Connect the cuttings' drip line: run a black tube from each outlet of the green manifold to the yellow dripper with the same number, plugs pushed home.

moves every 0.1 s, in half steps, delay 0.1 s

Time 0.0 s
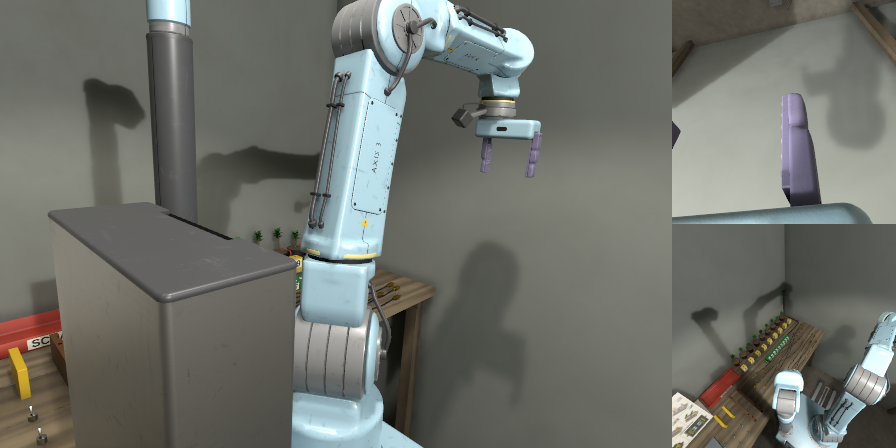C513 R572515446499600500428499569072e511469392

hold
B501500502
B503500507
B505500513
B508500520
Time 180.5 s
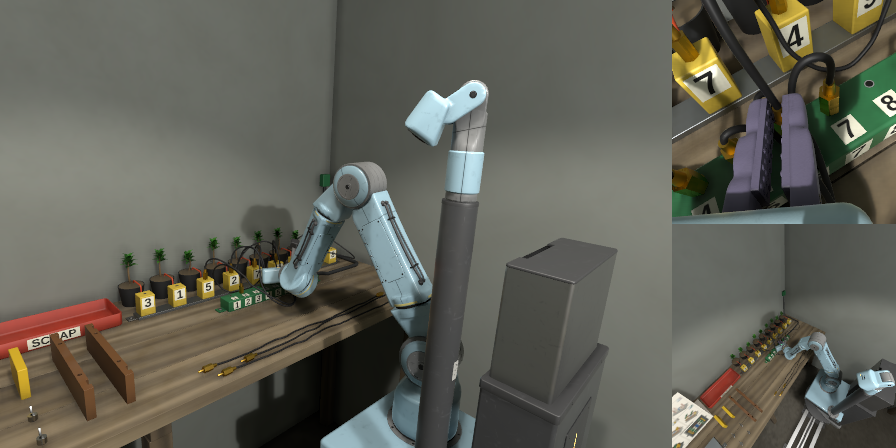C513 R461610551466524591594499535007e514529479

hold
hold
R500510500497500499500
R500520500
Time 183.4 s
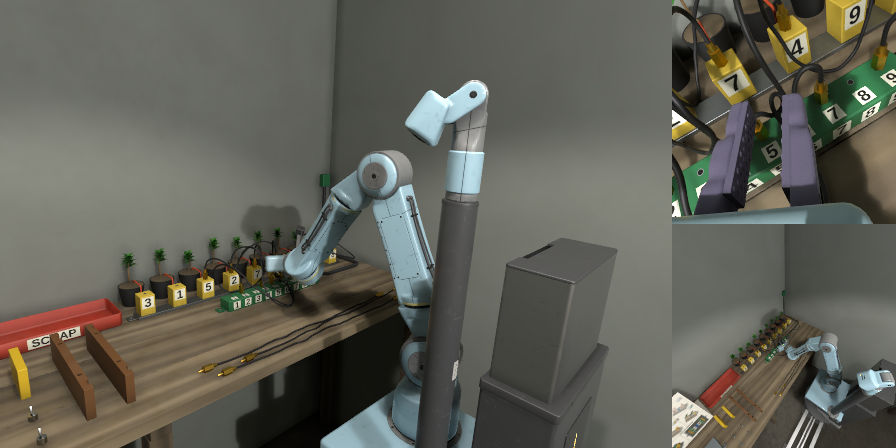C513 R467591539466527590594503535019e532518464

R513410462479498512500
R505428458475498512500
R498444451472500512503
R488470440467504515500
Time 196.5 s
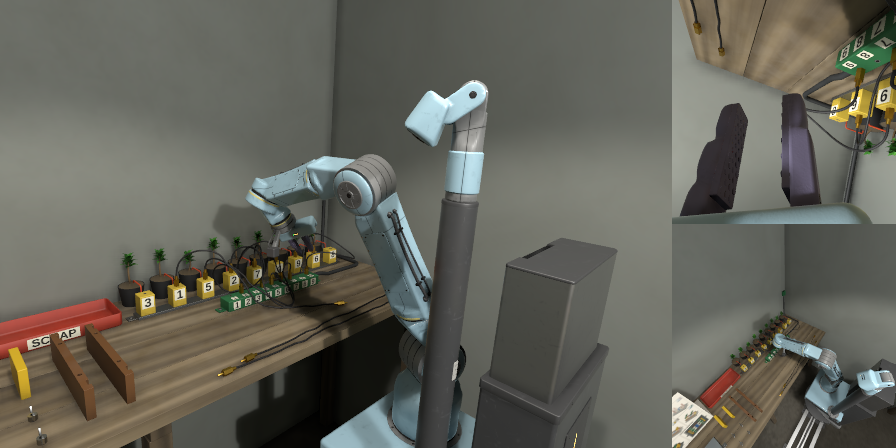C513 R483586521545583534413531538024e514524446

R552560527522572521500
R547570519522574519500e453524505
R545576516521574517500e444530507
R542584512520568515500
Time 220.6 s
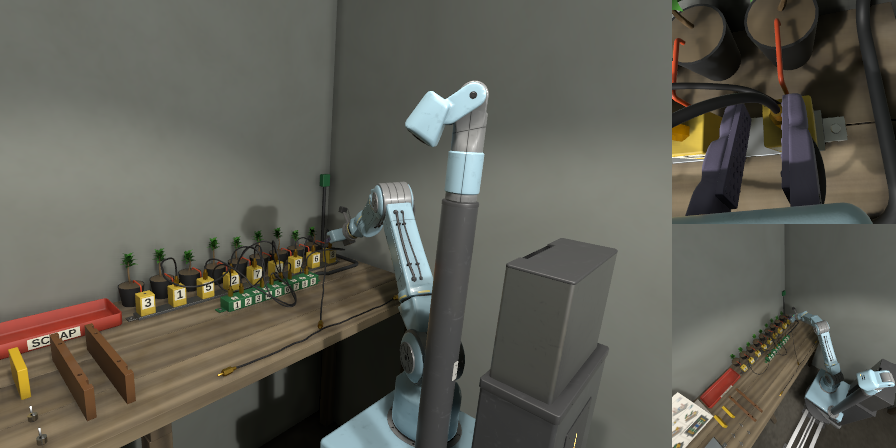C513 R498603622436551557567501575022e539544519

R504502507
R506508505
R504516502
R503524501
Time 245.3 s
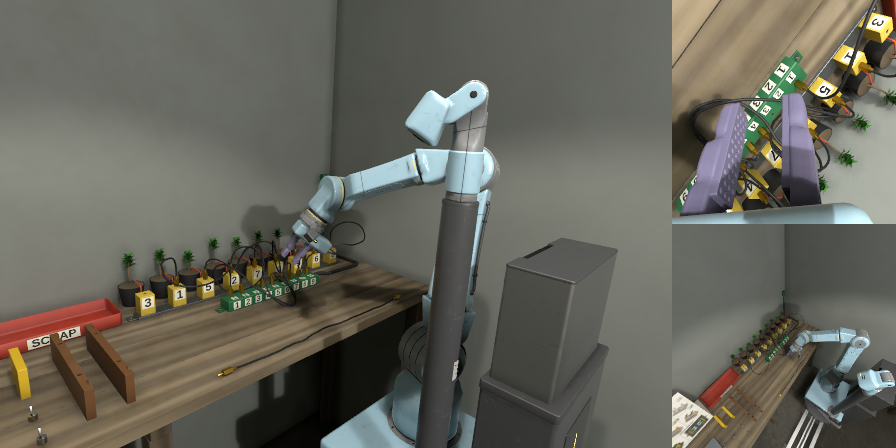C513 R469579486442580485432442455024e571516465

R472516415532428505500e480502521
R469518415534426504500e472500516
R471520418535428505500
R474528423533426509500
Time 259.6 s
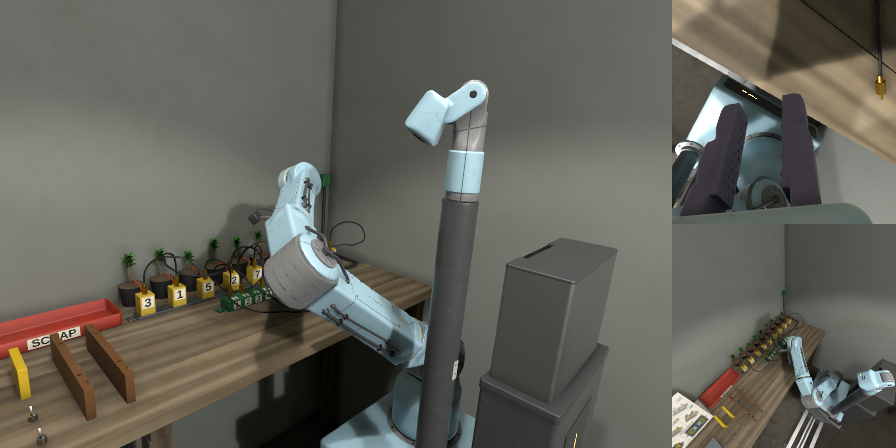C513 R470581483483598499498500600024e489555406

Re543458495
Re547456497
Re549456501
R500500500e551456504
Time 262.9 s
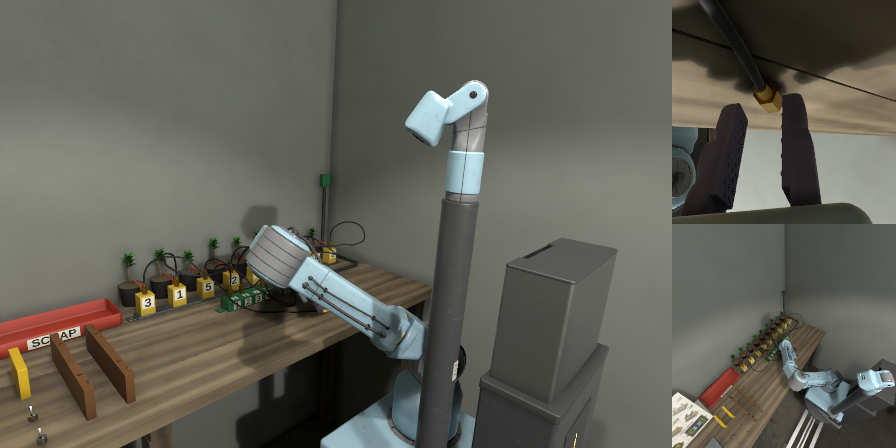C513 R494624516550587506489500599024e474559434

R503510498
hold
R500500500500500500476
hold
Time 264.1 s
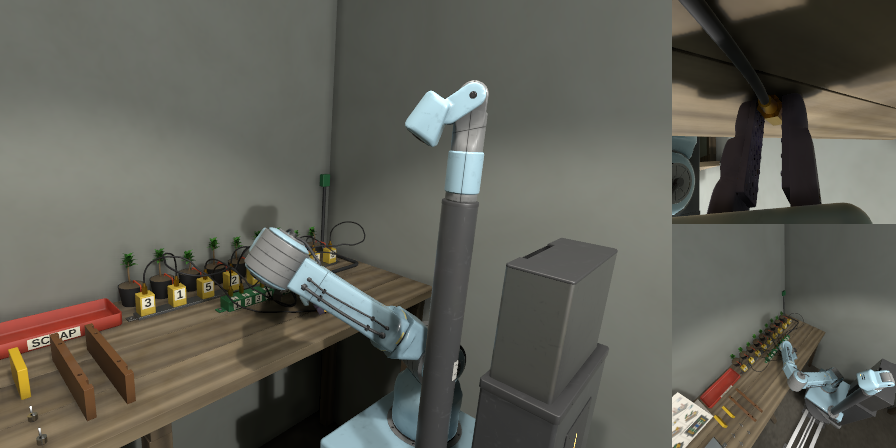C513 R494623516549587506489499599013e475558433

R478430503508504526500
R465426509515508540500
R461420510522508553500
R456418510525508558500
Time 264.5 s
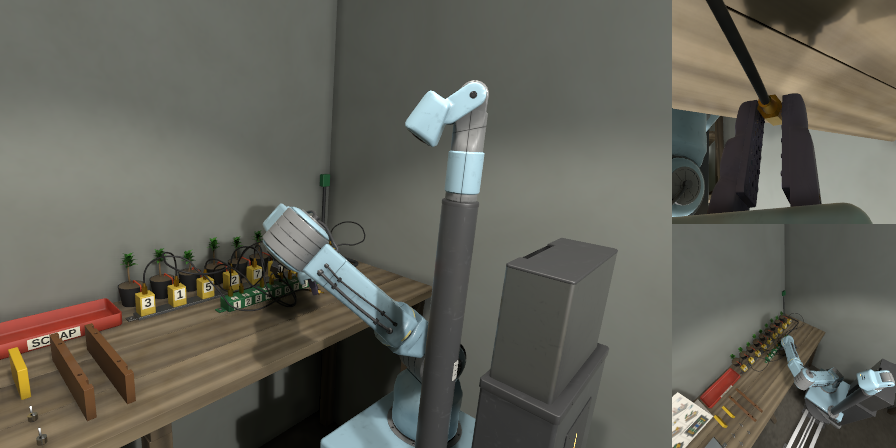C513 R487607517523596514496486599013e486546430

R456414510529506560500e554460459
R455416511529506560500e548470457
R450422512526504560500
R444430514522504558500
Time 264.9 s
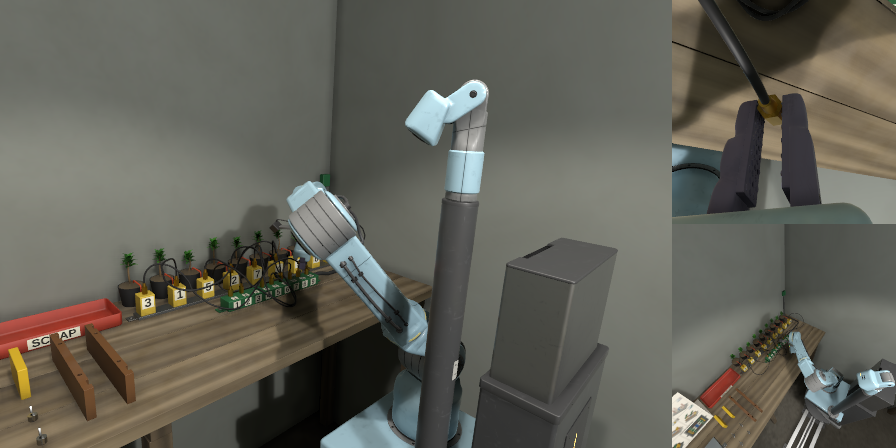C513 R477588519480592533511469594013e498538422

R437444514516502552500
R428458515508502548500
R416476516500500543500
R411492515496500537500
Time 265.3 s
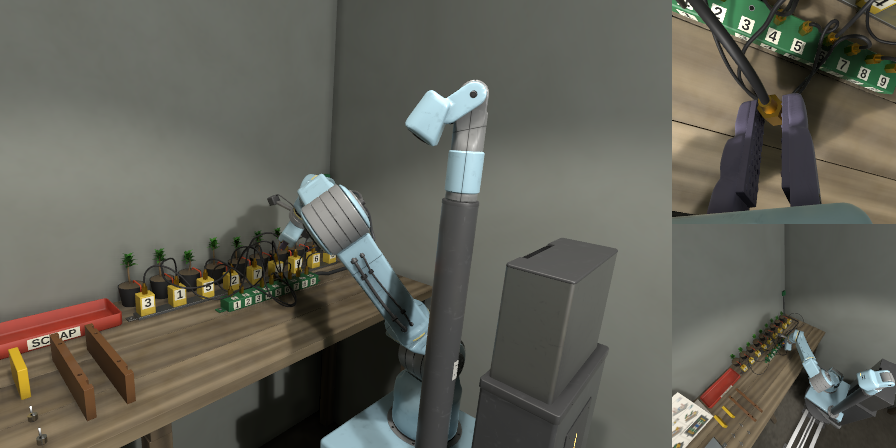C513 R461579522449577539525470592013e500537422

R415504514491500533500
R421518512487500531500
R441540509485500532500
R459562504484500533500
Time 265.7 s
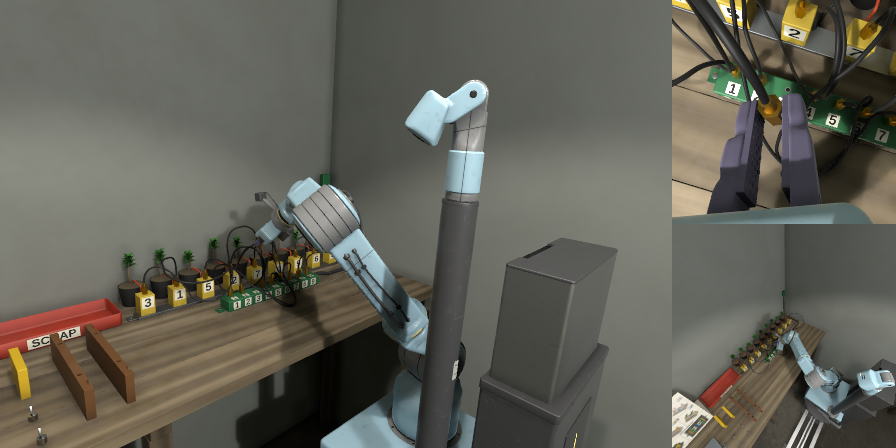C513 R445582525432566533532485594013e495538428

R475576502486500533500e474514530
R484584501491500533500e466524528
R493574500496502522500
R498556501
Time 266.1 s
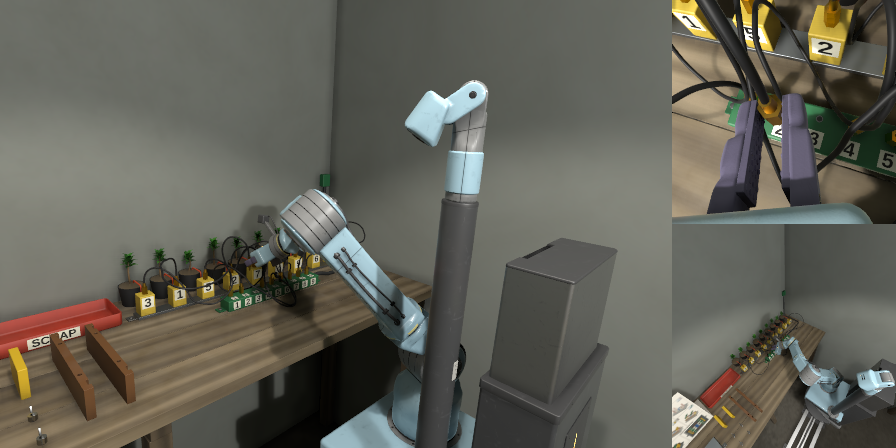C513 R441598525419551530534500594013e489542434

R497532499
hold
hold
hold
R502508525498498501500
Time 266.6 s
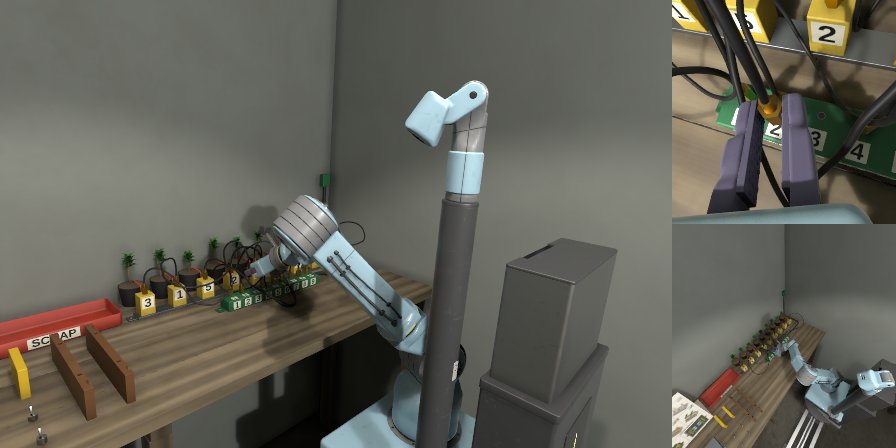C513 R441602525419551529534500594013e487544435

R506518544
R504532538
R501538516
R502536506
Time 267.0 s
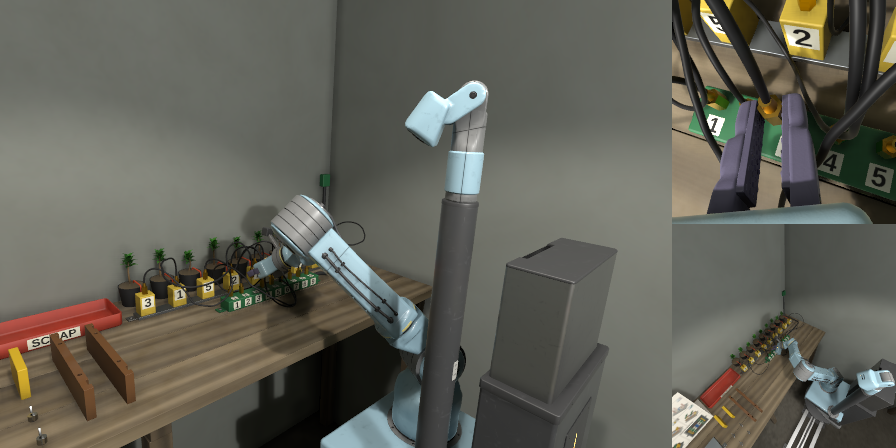C513 R442607532419551528534501594013e483547444

R501526502
R500520500
R501516502
R500518500
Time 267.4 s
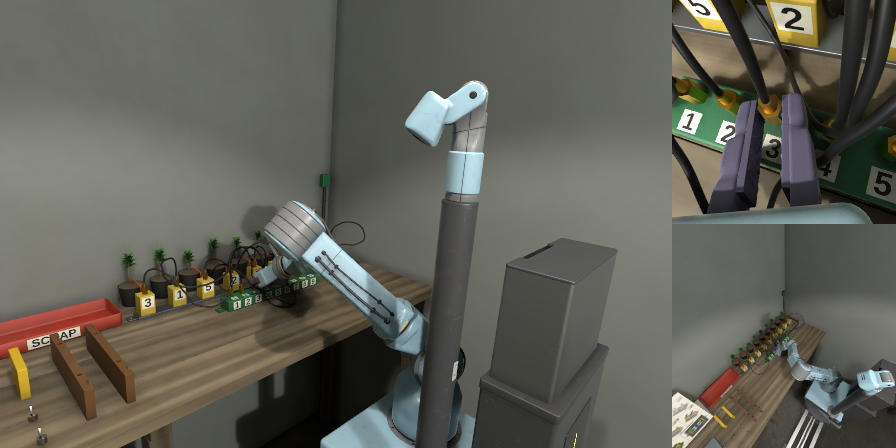C513 R442613533419551529534501594013e480550446

R500524500498500497500
R499530498498500494500e484520501
R499532498e483520500
R499534498e485518503
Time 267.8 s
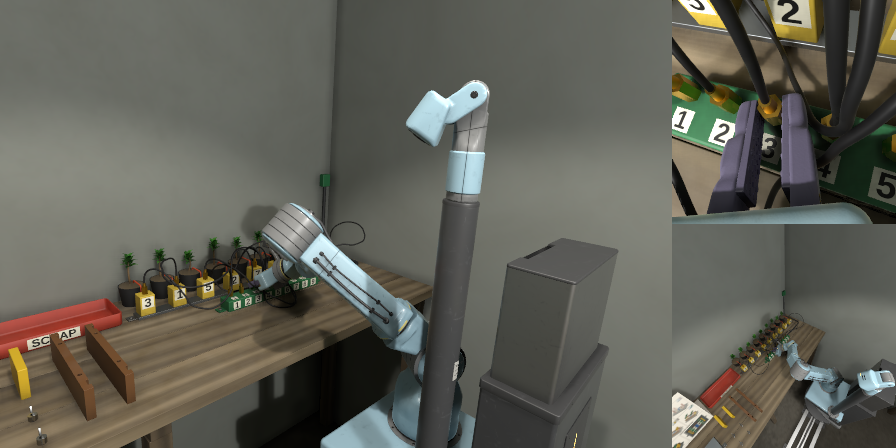C513 R442614533418549529534502594013e479551446

R499536498e487516502
Re488516501
hold
hold
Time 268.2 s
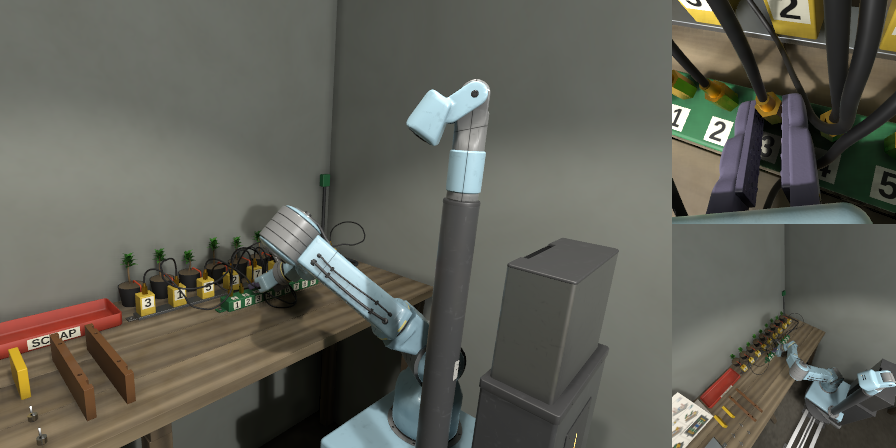C513 R442615533418549529534502594013e478552446

R499514498
R499504498499500496510
R499502498501500497507
R499500498
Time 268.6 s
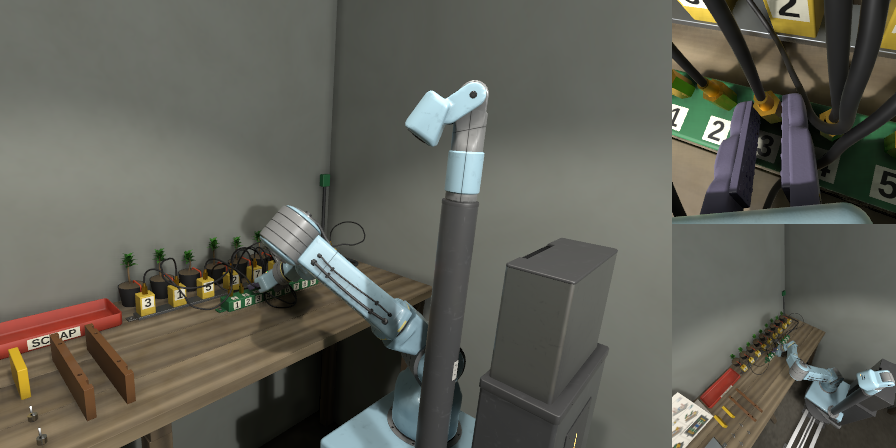C513 R442616533418550529534501594020e479552446

hold
R499496498
R498478501
R498460501
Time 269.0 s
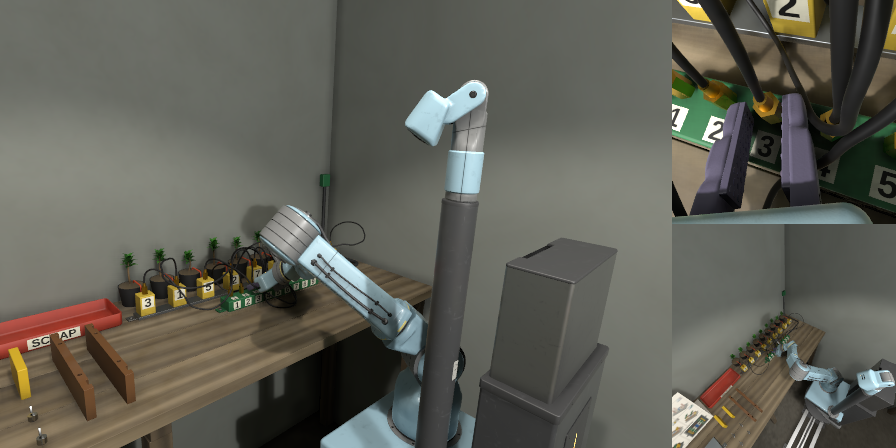C513 R442614533419551529534501594020e480550446

R499470498
R497492495
R498502497
R501502497
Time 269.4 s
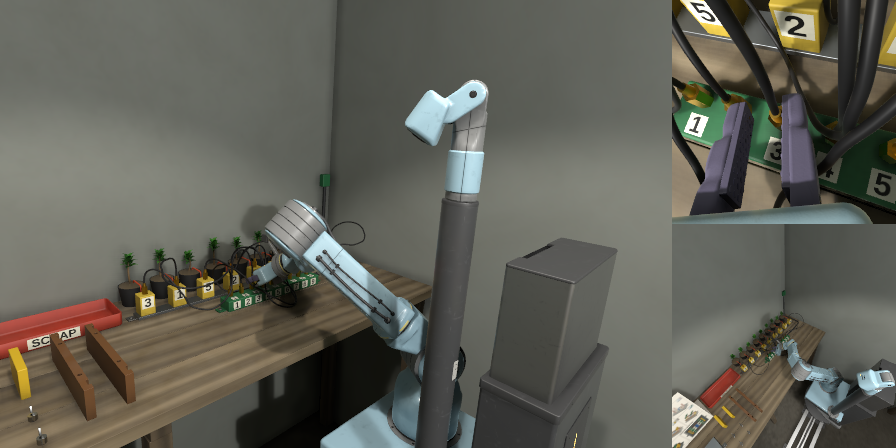C513 R441610532419551529534501594020e482548444

hold
hold
R500500500500500500480
hold
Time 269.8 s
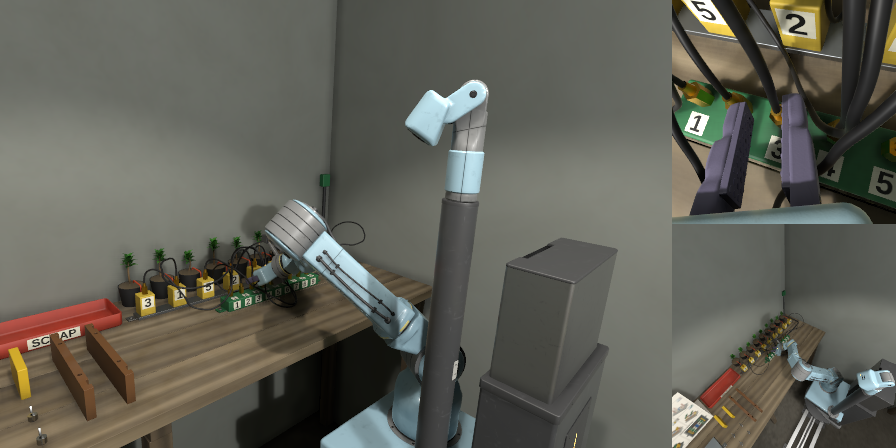C513 R442610532419551529534501594019e482548444

hold
hold
hold
hold
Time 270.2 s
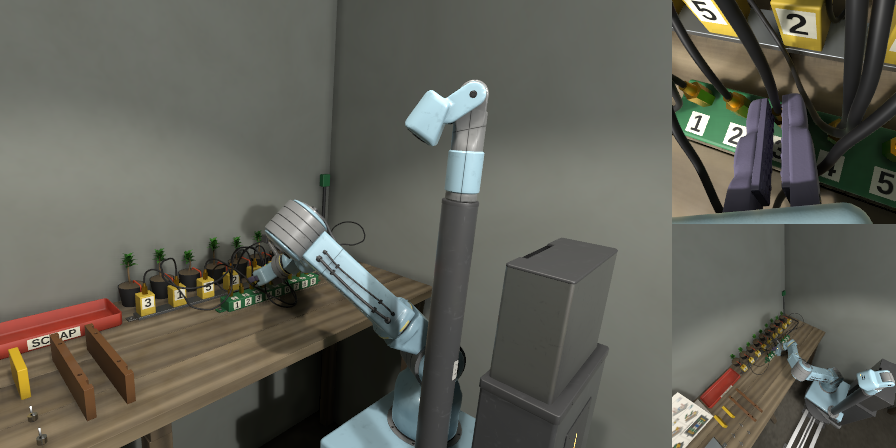C513 R441610532419551529534501594007e482548444

hold
hold
R499510503499500498500
R499520503498500497500
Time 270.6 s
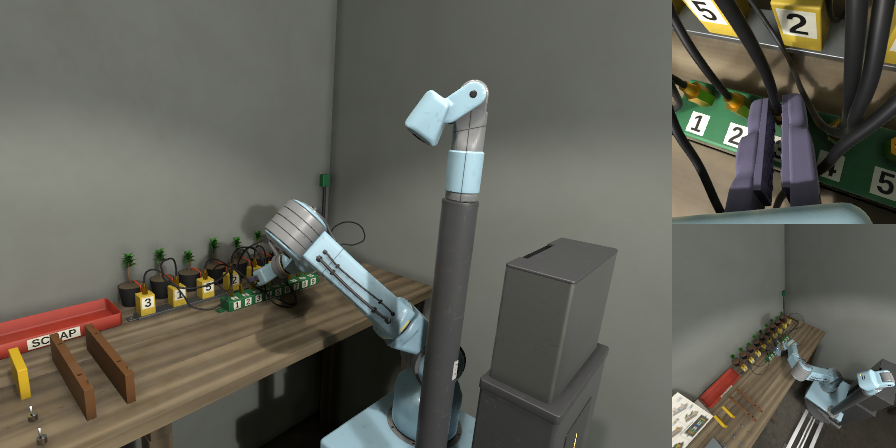C513 R442610532419551528534502594006e481548444

R498528501499500496500
R498536501500500493500
R497540499
R497542499e481524501
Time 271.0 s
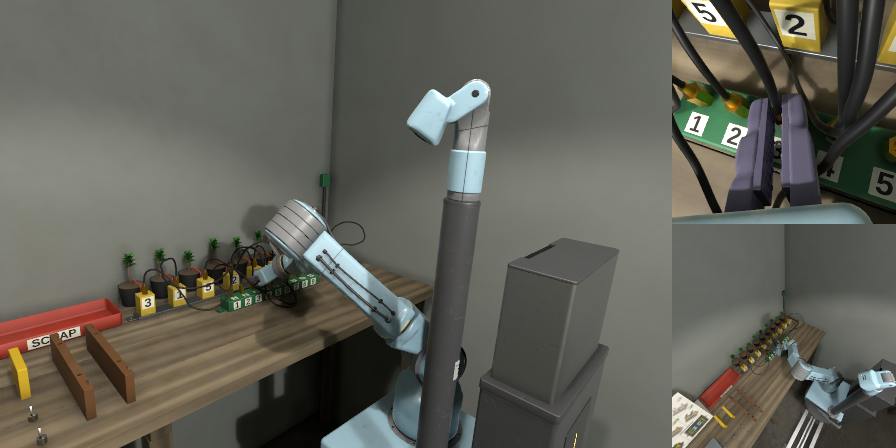C513 R442611532418550529534502594006e481549445

Re484522498
hold
hold
hold
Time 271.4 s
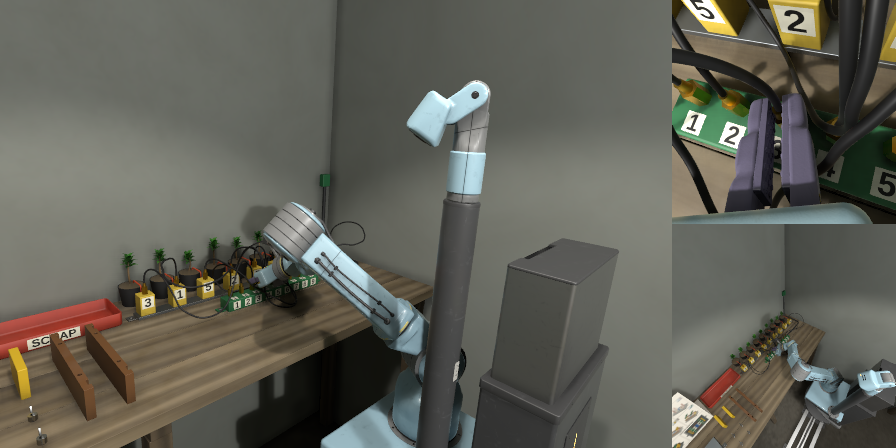C513 R442611532418549529534502594006e480550445

R497518499500500493500
R497504499499500496500
R499498498
hold
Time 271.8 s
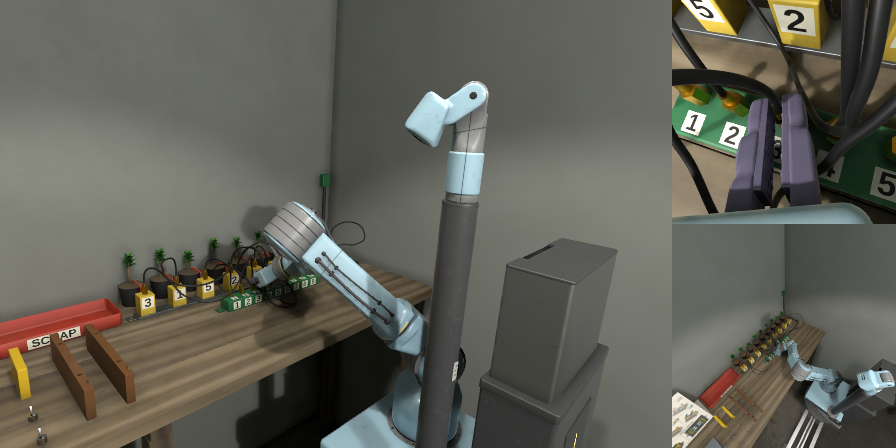C513 R442611532419550529534501594006e481549444

R500498500
hold
hold
hold
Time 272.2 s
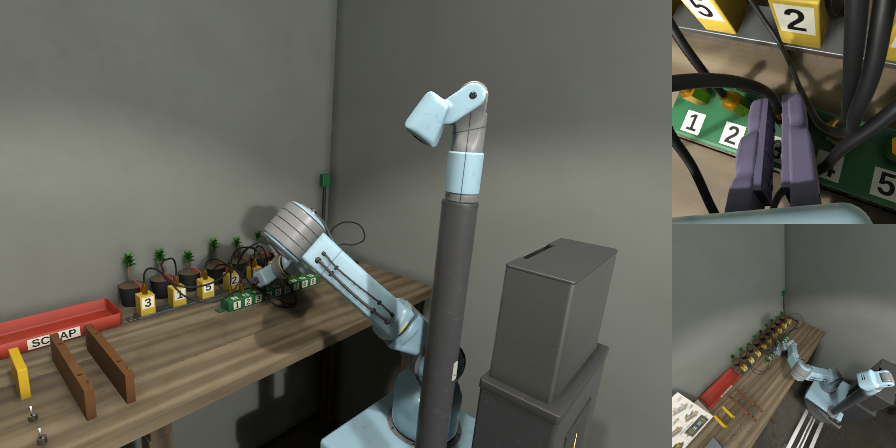C513 R442611532419551529534501594006e481549444

hold
R500496500
hold
hold
R500498500501500502500
R500500500501500502518
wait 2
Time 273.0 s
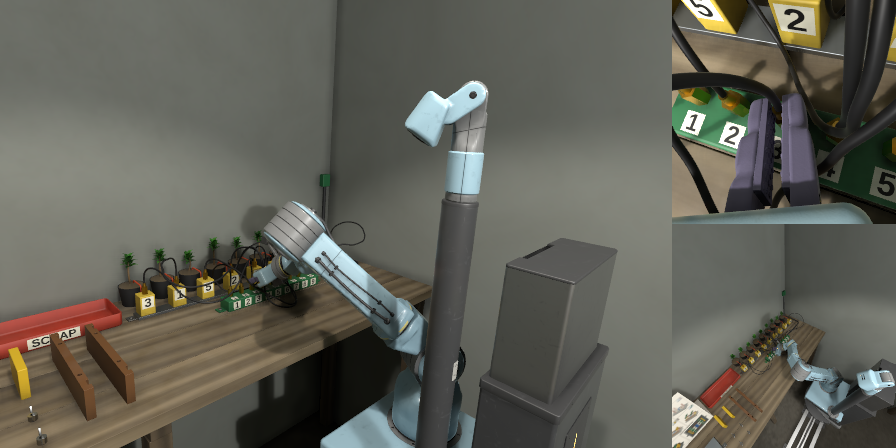C513 R442611532419551529534501594011e481549444

hold
R503500498
R518486495
R539468493500500500510
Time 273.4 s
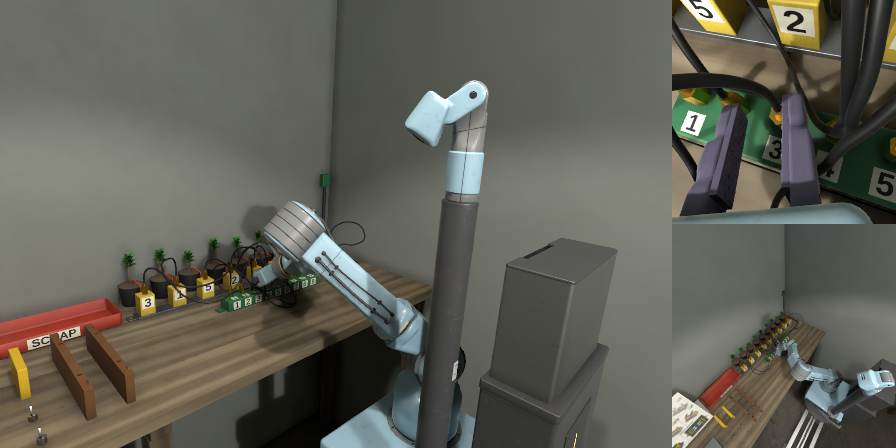C513 R442611532419551529534501594024e482548444

R551452487
R554444483500500500515e558448482
R546448483e553456481
R533462488e541468486
